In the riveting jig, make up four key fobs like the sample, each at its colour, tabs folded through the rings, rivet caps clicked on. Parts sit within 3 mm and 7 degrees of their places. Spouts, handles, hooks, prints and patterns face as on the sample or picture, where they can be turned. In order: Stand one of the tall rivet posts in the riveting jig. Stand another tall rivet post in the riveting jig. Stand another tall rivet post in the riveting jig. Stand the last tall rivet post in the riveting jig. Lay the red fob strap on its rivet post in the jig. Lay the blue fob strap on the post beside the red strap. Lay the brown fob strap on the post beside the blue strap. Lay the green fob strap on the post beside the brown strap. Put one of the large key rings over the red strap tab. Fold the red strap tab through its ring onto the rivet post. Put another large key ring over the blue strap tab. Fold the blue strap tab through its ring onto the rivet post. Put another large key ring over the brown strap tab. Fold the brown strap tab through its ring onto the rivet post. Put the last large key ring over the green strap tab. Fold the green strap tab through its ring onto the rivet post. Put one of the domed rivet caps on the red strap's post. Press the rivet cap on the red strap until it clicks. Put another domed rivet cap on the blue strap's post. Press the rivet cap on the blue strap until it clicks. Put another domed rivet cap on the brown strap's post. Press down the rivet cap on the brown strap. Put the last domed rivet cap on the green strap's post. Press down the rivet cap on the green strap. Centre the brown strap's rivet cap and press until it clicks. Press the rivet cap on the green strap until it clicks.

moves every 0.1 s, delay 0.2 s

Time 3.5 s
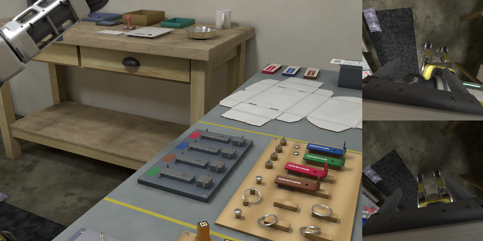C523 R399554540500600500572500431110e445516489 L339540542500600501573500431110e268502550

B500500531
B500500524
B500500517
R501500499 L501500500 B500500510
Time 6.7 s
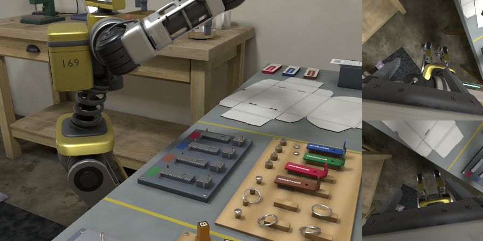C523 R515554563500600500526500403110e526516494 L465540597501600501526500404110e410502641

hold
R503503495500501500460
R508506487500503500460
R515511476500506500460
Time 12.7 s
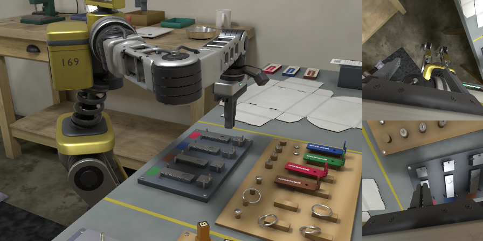C523 R529602481500600500453500411004e496550417 L465540597501600501526500404110e410502641

hold
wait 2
R500503500
R499505500
R499508500
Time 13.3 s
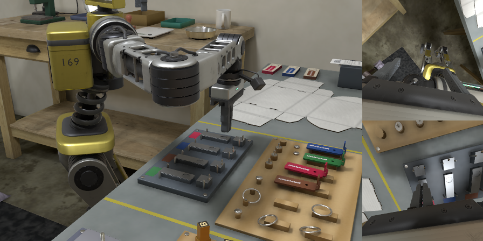C523 R528604481500600500454500411004e496550417 L465540597501600501526500404110e410502641

R499509500
R499508500
R499506500
R500504500
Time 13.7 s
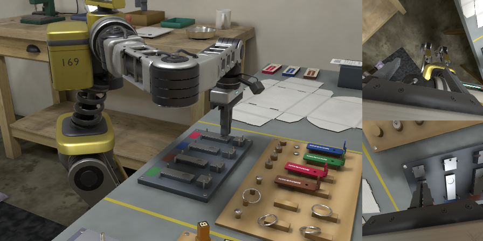C523 R527607481500600500454500411004e496551417 L465540597501600501526500404110e410502641

R500502500500500500510
R500501500500500500509
hold
hold
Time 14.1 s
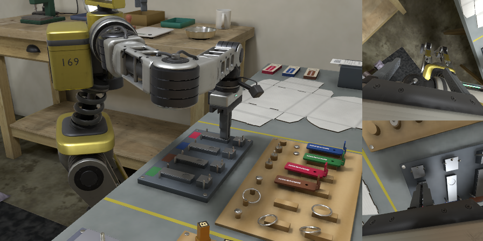C523 R527608481500600500454500411014e496551416 L465540597501600501526500404110e410502641

hold
hold
R501493500
R503486499
R510482497
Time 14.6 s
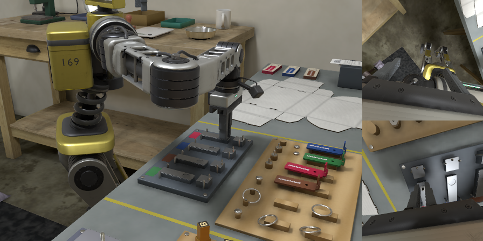C523 R527608481500600500454500411013e496551417 L465540596501600501526500404110e410502641

R519483493500500500503
R532489489
R543496485
R548500482e513496508 Le500501500
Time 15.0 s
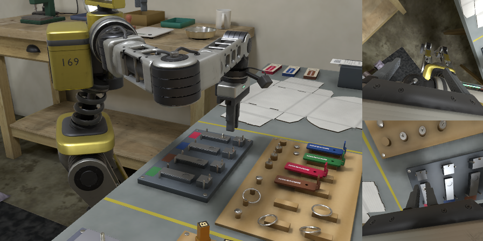C523 R535601478500600500454500411016e497550417 L465540597501600501526500404110e410502641

R549500482e514494509
R544501484
R535503487
R522508492
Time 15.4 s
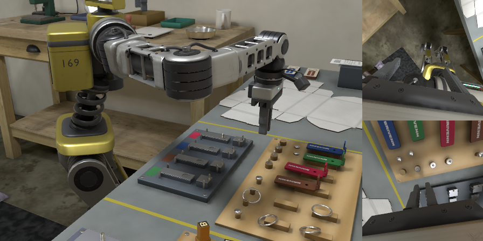C523 R555601471500600500454500411016e503548421 L465540597501600501526500404110e410502641

R510510496
R503507499
R501503500
hold
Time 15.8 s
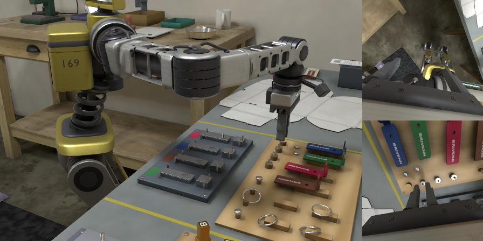C523 R561604469500600500454500411016e506549423 L465540596501600501526500404110e410502641

hold
hold
R500504500
R500508500
R500511501
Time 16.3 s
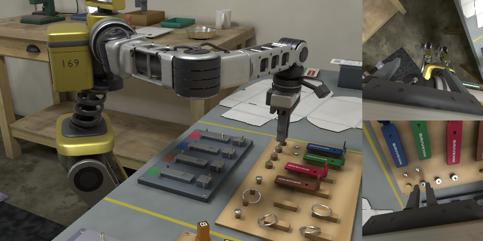C523 R562605469500600500454500411016e506549423 L465540597501600501526500404110e410502641

R501512501
R500509500
R500505500
hold
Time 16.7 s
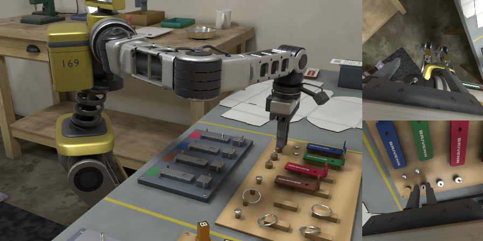C523 R562609469500600500454500411016e506550423 L465540597501600501526500404110e410502641

hold
R500500500500500500484
hold
hold
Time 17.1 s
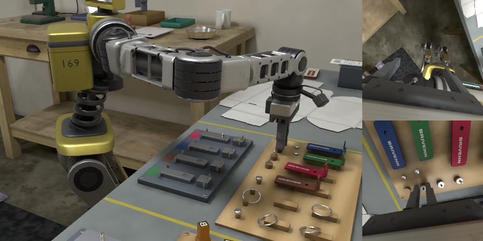C523 R562610469500600500454500411015e506550423 L465540597501600501526500404110e410502641

hold
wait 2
R500493500
R499487500
R494480499
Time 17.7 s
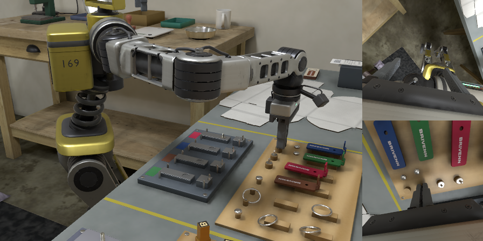C523 R562609469500600500454500411003e506550423 L465540596501600501526500404110e410502641

R486479499
R473485498
R461493496
R453498495
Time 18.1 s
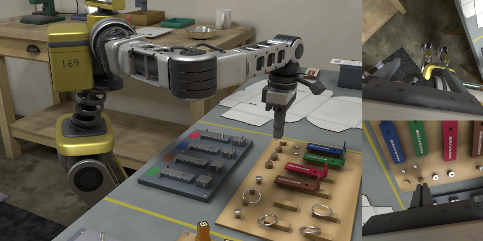C523 R556601469501600500454500411003e502549420 L465540597501600501526500404110e410502641

R450500495
R448501495
R449501495
R456501496
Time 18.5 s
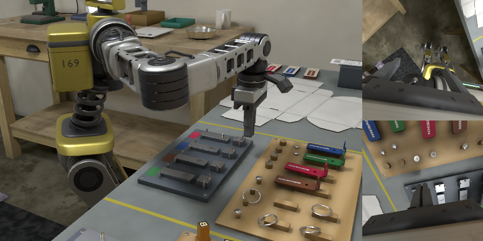C523 R535601467501600500454500411003e487551413 L465540597500600501526500404110e410502641

R465503497
R478507498
R489510499
R496508500
